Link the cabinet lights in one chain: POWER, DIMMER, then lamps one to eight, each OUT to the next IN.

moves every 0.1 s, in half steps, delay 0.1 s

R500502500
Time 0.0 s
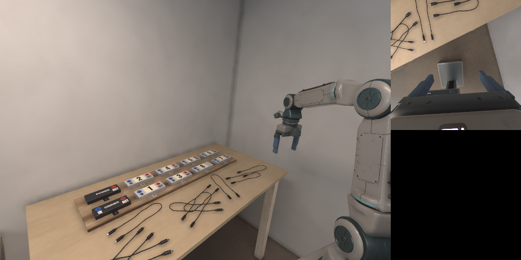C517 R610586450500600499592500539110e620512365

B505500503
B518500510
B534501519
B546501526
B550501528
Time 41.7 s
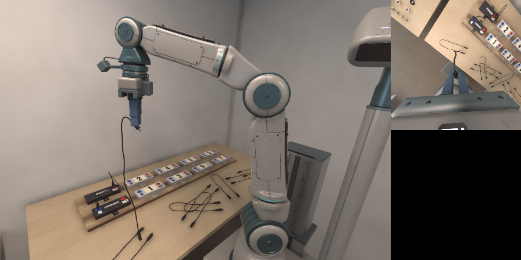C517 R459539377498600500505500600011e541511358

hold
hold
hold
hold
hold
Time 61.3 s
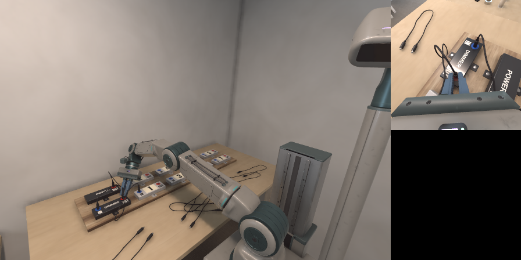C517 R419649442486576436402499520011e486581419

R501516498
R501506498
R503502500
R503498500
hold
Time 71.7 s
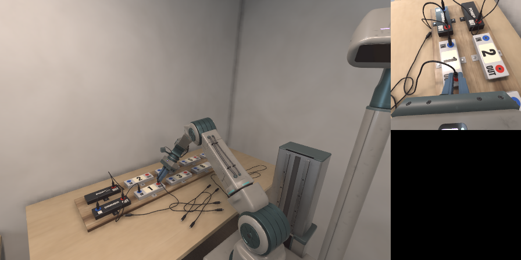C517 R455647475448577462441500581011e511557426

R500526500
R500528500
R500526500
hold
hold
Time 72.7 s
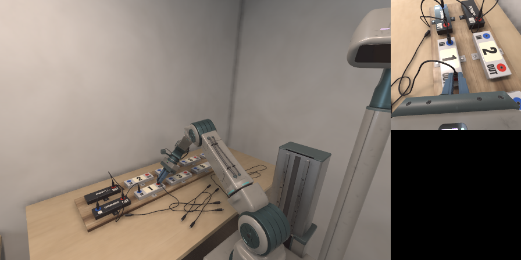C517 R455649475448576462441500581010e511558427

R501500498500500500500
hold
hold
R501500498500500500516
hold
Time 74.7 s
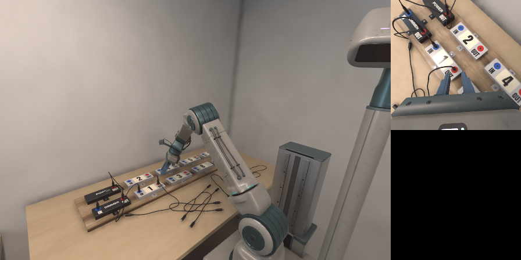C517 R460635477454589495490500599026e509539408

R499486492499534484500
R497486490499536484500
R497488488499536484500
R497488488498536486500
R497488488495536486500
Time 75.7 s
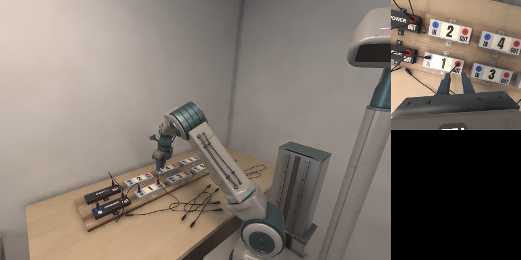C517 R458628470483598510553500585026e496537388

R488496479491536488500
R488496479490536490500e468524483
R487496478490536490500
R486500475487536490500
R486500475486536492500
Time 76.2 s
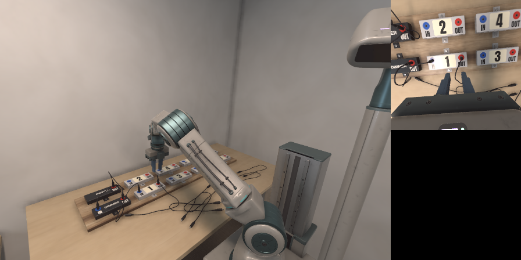C517 R455626465496600505577500564026e488542383

R486502475486536492500
R486504472486534492500
R484504471486534495500
R486504472486536495500
R484506471485536496500
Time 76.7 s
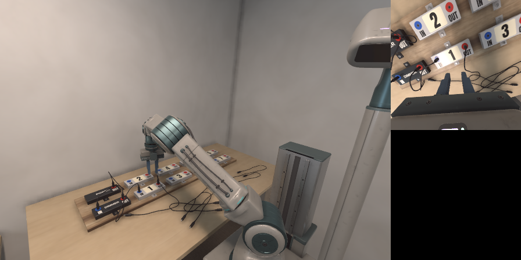C517 R452626458503600492593500536026e484547383

R482508471485536496500
R484510471484536498500
R483510470484536498500
R483510470484534501500
R481512468484534501500
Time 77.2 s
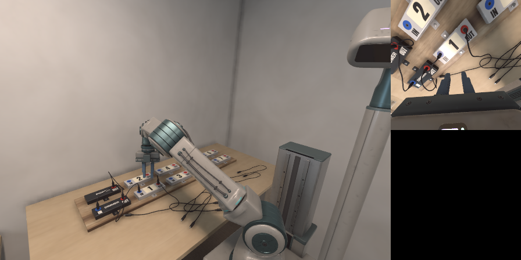C517 R447628450501598478600500503026e481550384

R483514470484536501500
R483516470485536504500e494506495
R483516470486536505500
R481516468486536505500
R482516471485534506500
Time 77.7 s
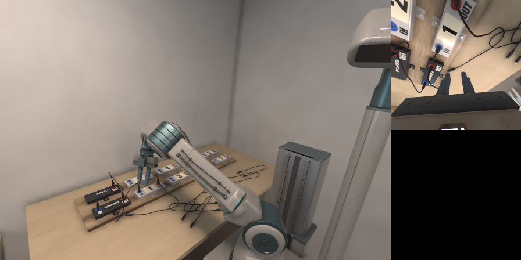C517 R442631442490594466596500471026e480551384

R482520471485534506500
R483520472487536508500
R484520471487536508500
R485522474487536510500
R484524475487536510500
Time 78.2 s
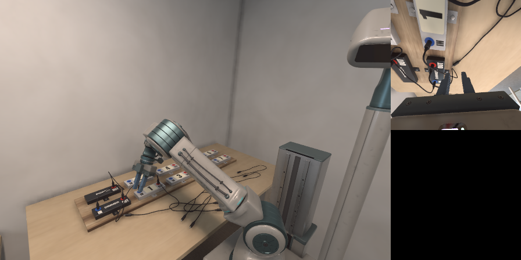C517 R438636434472588461581500441026e481549381

R485524476489534512500
R485524476490534510500
R487524478492536511500e500492483
R488526479490536513500
R489528482492536514500
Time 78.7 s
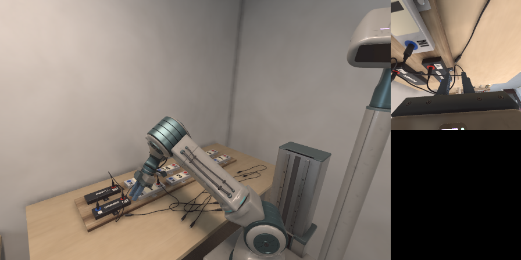C517 R434642428451580465558500418026e482547378

R491528486492536514500
R491528486495534514500
R492528487495534514500
R494528491496536515500
R496528495496536515500
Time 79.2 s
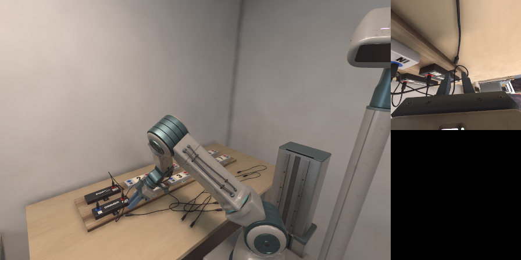C517 R431649424433571480529500404026e483545376

R498526496498530513500e488510489
R498520496498522509500
R498512499500514507500
hold
R502504501
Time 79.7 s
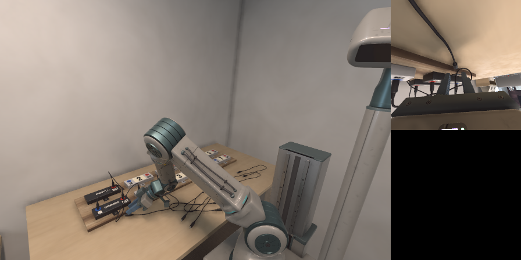C517 R431654423423564494508500400026e481547373

hold
hold
R513512500500498500496
R526524499
R524528501
R514524501
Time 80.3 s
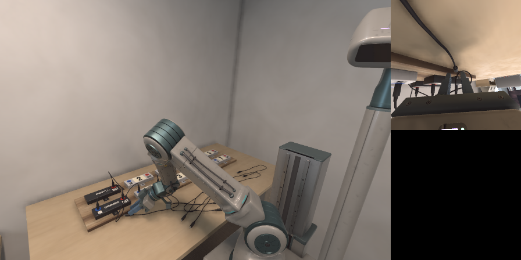C517 R434656423423564493509500400022e480548375

R506518499
R500514500
hold
hold
R500502500501500498478
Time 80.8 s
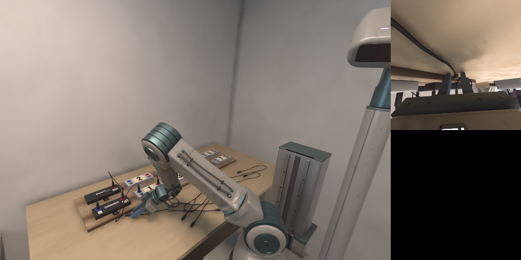C517 R435660423423564493509500400022e478551377

hold
hold
hold
R501502498
R509500492
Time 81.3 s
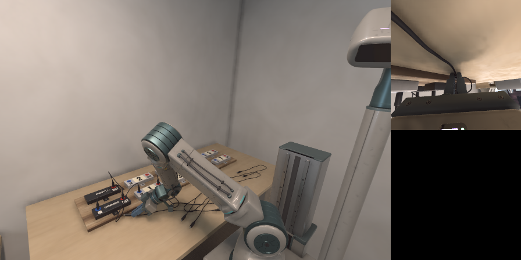C517 R435660423424564494509500400005e478551376

R516498482
R520500477
R518504479500500500521
R512504487
hold
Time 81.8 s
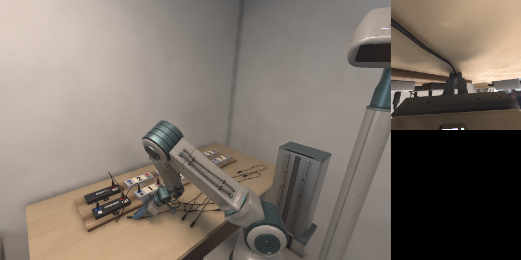C517 R439660419424564494509501400022e479549375

hold
R499500502
R497490500
R493480500
R482474497
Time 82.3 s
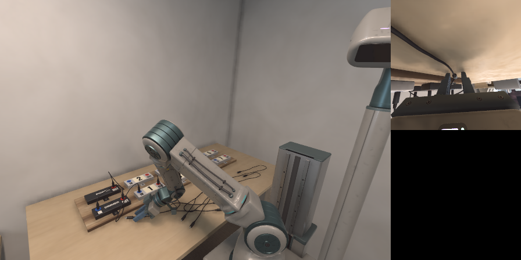C517 R439659419424564494509500400026e480548374

R474478498
R481486498
R493496500
hold
hold
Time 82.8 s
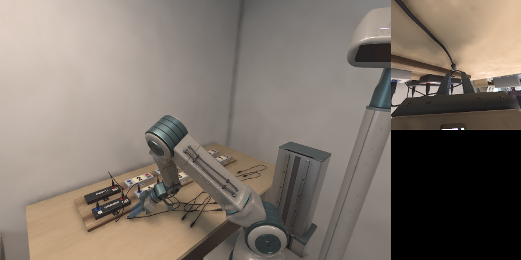C517 R435654418424564494509500400026e482544372

R494512498500494500500
R488520499500488500500
R488524499
R496520499500496500500
R500514497
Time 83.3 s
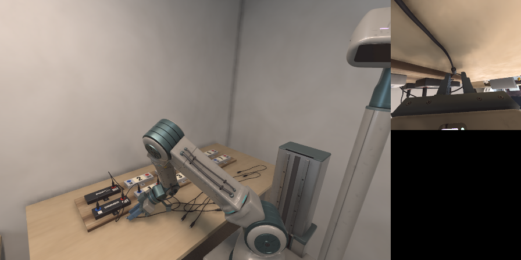C517 R433658418424564489514500401026e480548374

R501506496500500500495
R499504494
R500502493
R501504496
R501506498
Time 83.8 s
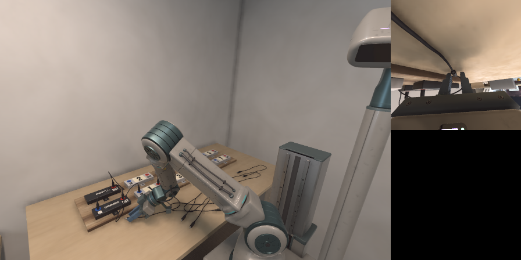C517 R434659417424564489514500401021e479549374

R500508500
R500508500
R500506500
hold
hold
R500502500500500500496
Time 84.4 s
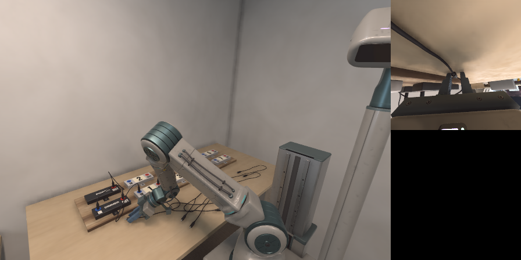C517 R434660417424564489514500401021e479550374

hold
R500504500500500500482
hold
hold
hold
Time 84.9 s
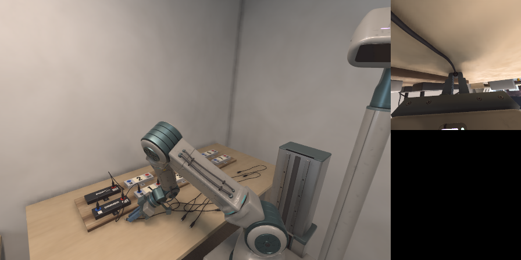C517 R434660417424564489514500401010e478550374

hold
hold
R500486503500496497500e506490492
R500468503500492493500
R496452505504482485500
R496444509506476479500
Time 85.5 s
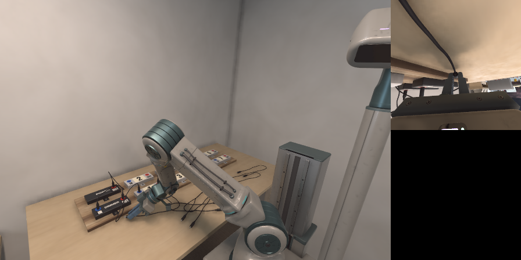C517 R434656417427567486519500402010e480547373

R495444516506472475500
R493446520508470476500
R491450526511470476500
R491454528511470476500
R490458533512470477500e484514498
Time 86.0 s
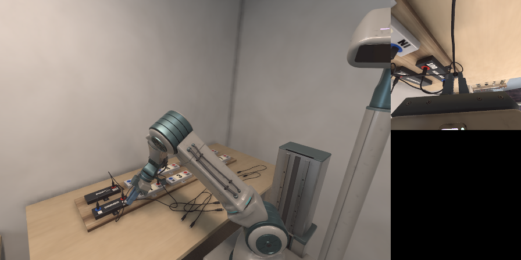C517 R432641422448582476544501410010e485541370

R489462534512470477500
R485466536514470478500
R484468541516470479500
R485472544517470480500
R486476545519470482500
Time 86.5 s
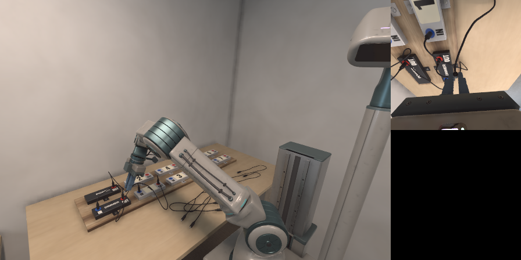C517 R428631432473593476567500426010e481546372

R485480546518470483500
R484482548519470484500
R483486550521472486500
R483488550522470487500
R483492550522470487500
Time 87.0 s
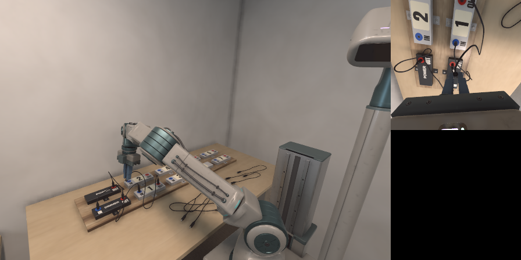C517 R424626445493599489584500446010e476554378

R483496550524470488500
R483500550523470490500
R483500550524470491500
R486506549526470492500
R485508546526470495500
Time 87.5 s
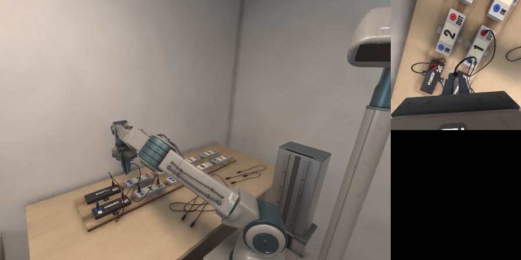C517 R419625458503599510596500472010e473563384

R485512544525470496500e489520492
R486514542525470496500
R487520540527472498500
R487520538527470500500
R490526533527470500500
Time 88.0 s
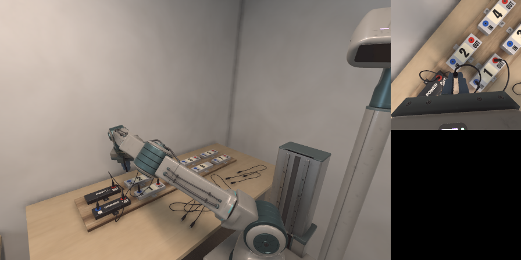C517 R416628470500594533600500499010e470568382

R490530530526470502500
R491534526526470502500
R493536522525470504500
R495538516525472506500
R496540512524472508500
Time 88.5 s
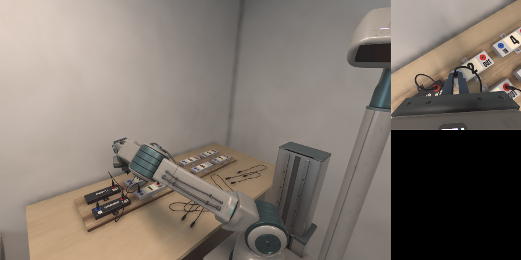C517 R413637477486584552596500526010e469567375

R498534506518478506500
R500526503512486504500
hold
R500506500
hold
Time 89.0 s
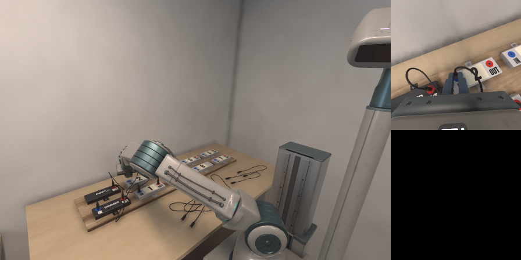C517 R413643478475577559592500540010e470564374

hold
hold
R503510502
R505518504
R503522502
R502518501
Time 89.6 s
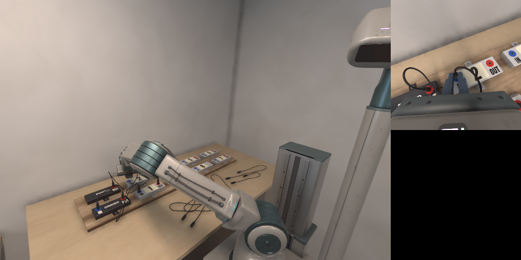C517 R413645478475577559592500539010e470565375

R500518500
R500520500
R498524499
R500530500
R500534500
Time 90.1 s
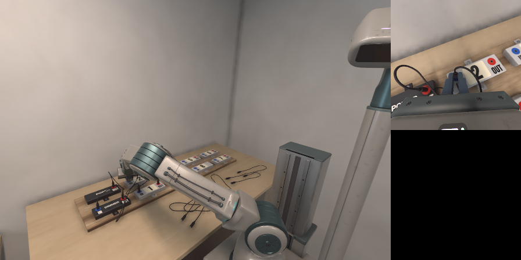C517 R414649478475576559592500539010e469566376

R500536500
R500530500
R500528500
R500518500
R501506498
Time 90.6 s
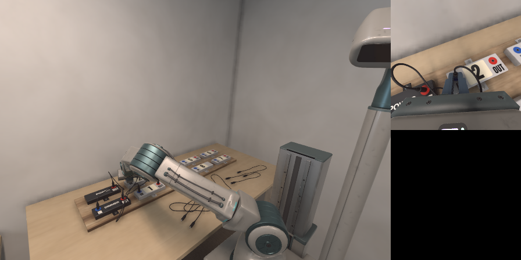C517 R414650479474575561592500539010e469567376

R501502498
R500498500
hold
hold
R500498500502500501516
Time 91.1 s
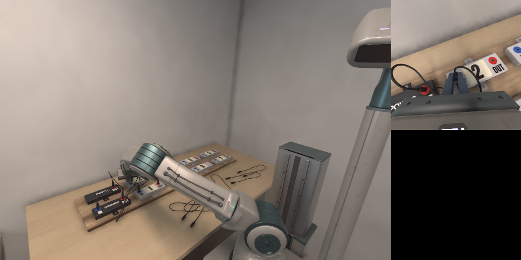C517 R414650479475577559592500539010e469567376

hold
R500500497
hold
R504494495
R508482486
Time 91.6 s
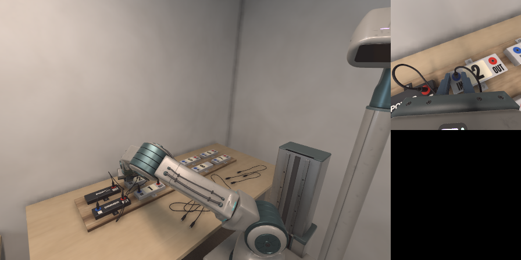C517 R413650478475576559592500539026e469566376

R512468477494502498500
R516462472488506496500e505480474
R518462473480512493500e503488480
R520466473474516491500e504490495
R526470475470518490500e506492509
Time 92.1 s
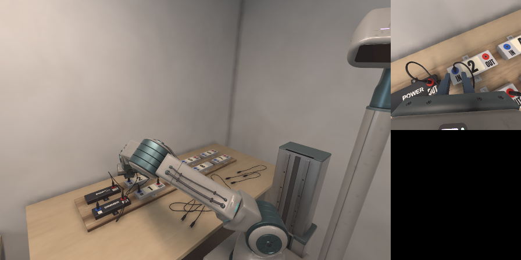C517 R417641473479582554594500535026e471561371

R532474474467520490500
R537476470467520490500
R541478468468518493500
R548480466466518495500
R556486462466518495500
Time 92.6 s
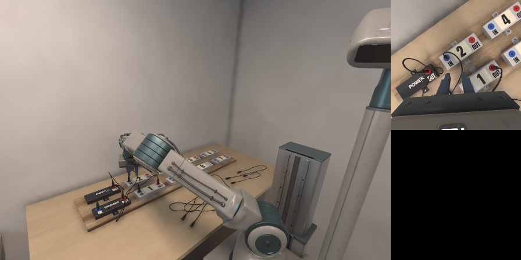C517 R425634465494595531598500519026e473557374

R561490458466520495500
R565494456467520498500
R572496454466518499500
R579500452466518499500
R581506448467518500500e528468506
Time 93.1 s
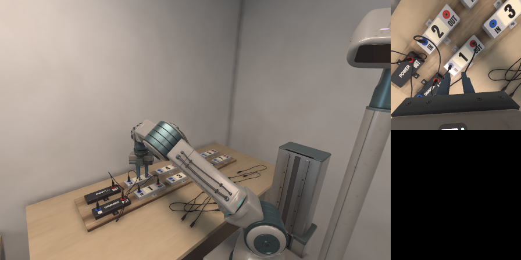C517 R442630454499600502600500502026e480549378

R582512447466518502500e528470506
R585516446466520502500
R590520447468520503500
R588524446468518506500
R587528448467518508500
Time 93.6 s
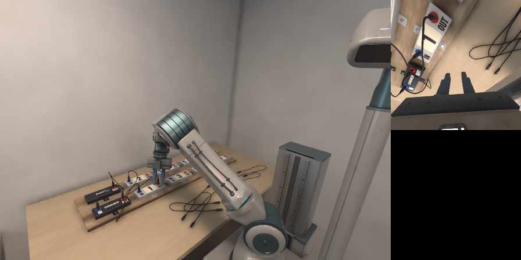C517 R464633441495596472599500484026e489540380

R583534450467518508500
R579538452467518508500
R572542457468518509500e508514549
R563548462468518509500
R553552470470518510500
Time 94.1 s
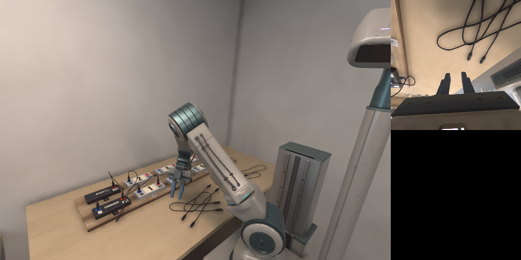C517 R485641427481583447595501468026e495538389

R542554477470518513500
R529548484473516512500
R513538492481512508500
R502522497491506506500
R501510498496502502500
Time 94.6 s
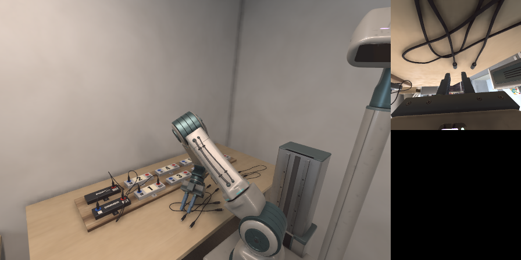C517 R495653422465566433589500454026e496549407

hold
hold
hold
R495510496
R492518494500502500500
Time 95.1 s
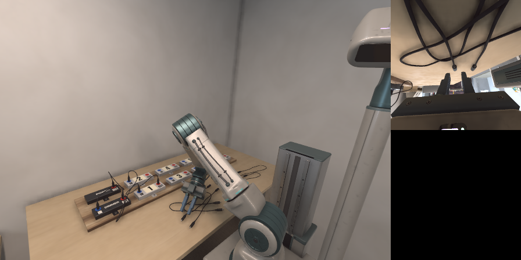C517 R495655422464564432588500453026e496550408

R494522495
R498522499
R500518500
R500514500
hold
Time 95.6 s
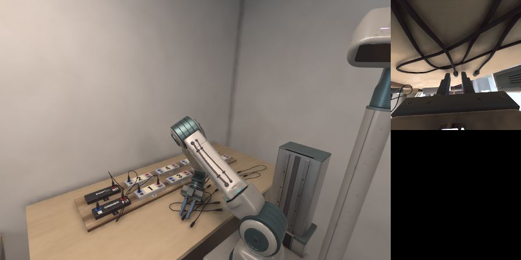C517 R494659421463564433588500452026e495553410

R500504500
R500502500500500500493
hold
hold
hold
R500502500500500500481
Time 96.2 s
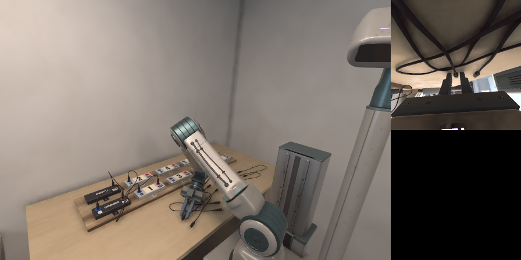C517 R494660421463564433588500452019e495554410

hold
hold
hold
hold
hold
R505486504503500500500
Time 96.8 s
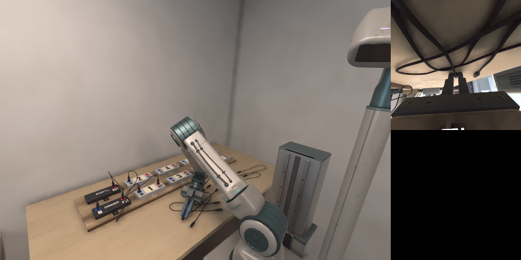C517 R494660421463564432588500452011e495554410

R513468510504498498500
R526446519511488496500
R536432529519480492500
R547424538523476490500
R554426541523476490500e522454461
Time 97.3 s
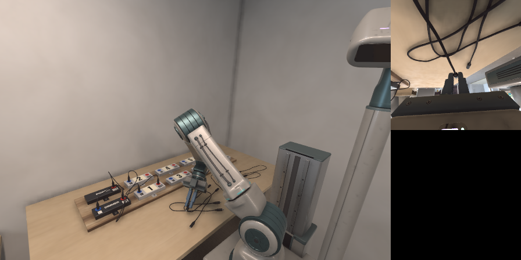C517 R500647426472572437592501461011e498545404

R560430547520478490500
R560432550519480492500
R560432550519480494500
R560430547518480496500
R553426542518480496500
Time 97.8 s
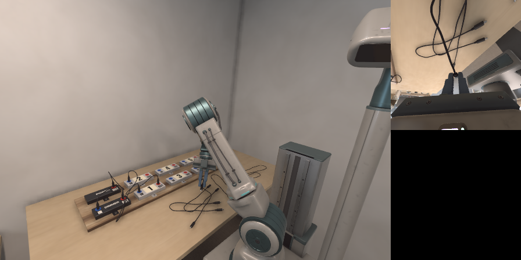C517 R515628439489584448598500479011e505534397

R548420539520482497500
R539412532520482497500
R532408524520482497500
R522406517518480499500
R516402512518482499500
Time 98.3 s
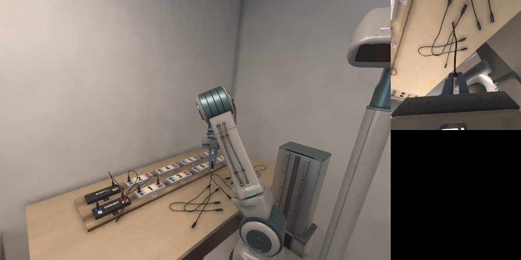C517 R526605448498593463600500496011e516524388

R510400507517482500500e542470451
R503402502517482500500
R500402500517484500500
R502400501516484502500
R503400500516482502500
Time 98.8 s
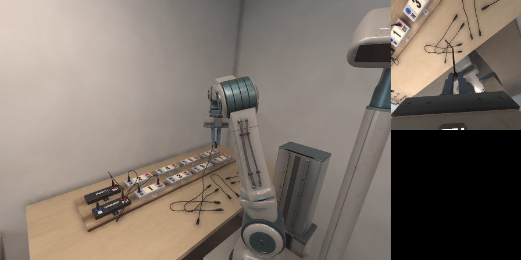C517 R528578449503598479599500512011e529516375

R500402500518482503500
R500400500519482504500
R501400498516482505500
R500408500516482505500
R499420502516484505500
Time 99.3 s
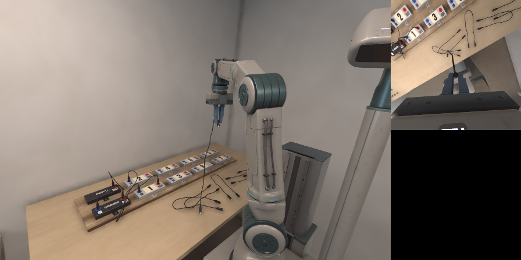C517 R528551449501600495596500529011e542512368

R500442500512488504500
R500466500506494502500
R497486500
hold
hold
